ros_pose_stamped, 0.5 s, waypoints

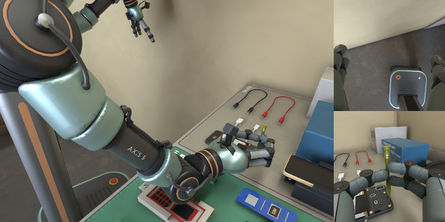R 336 -520 79, 100 -6 0, -6 -100 2, 0, tips 0 -10 130, 12 6 131, -12 6 131. L 439 242 161, 37 0 -93, 0 -100 0, 126, tips 0 75 145, 12 -74 147, -12 -74 147. Base. Camera -75 -741 398, 47 72 -51, 84 -55 0
right_pose: {position: {x: 0.3359, y: -0.5202, z: 0.0792}, orientation: {x: 0.707, y: -0.013, z: 0.707, w: 0.026}}
right_gripper: {position: 0.0000}
right_thumb: {thumb_x: 0.0000, thumb_y: -0.0102, thumb_z: 0.1302}
right_index: {index_x: 0.0115, index_y: 0.0060, index_z: 0.1312}
right_middle: {middle_x: -0.0115, middle_y: 0.0059, middle_z: 0.1312}
left_pose: {position: {x: 0.4390, y: 0.2419, z: 0.1608}, orientation: {x: -0.982, y: 0.000, z: -0.189, w: 0.002}}
left_gripper: {position: 0.1261}
left_thumb: {thumb_x: 0.0000, thumb_y: 0.0751, thumb_z: 0.1454}
left_index: {index_x: 0.0115, index_y: -0.0741, index_z: 0.1465}
left_middle: {middle_x: -0.0115, middle_y: -0.0741, middle_z: 0.1465}
base: {forward: 0.0000, left: 0.0000, turn_left: 0.000}

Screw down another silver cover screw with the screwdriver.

right_pose: {position: {x: 0.3337, y: -0.5236, z: 0.0772}, orientation: {x: 0.688, y: -0.170, z: 0.681, w: 0.182}}
right_thumb: {thumb_x: 0.0000, thumb_y: 0.0058, thumb_z: 0.1219}
right_index: {index_x: 0.0115, index_y: -0.0118, index_z: 0.1169}
right_middle: {middle_x: -0.0115, middle_y: -0.0125, middle_z: 0.1140}
left_pose: {position: {x: 0.4397, y: 0.2415, z: 0.1607}, orientation: {x: -0.982, y: 0.000, z: -0.189, w: 0.002}}
base: {forward: 0.0000, left: 0.0001, turn_left: 0.000}
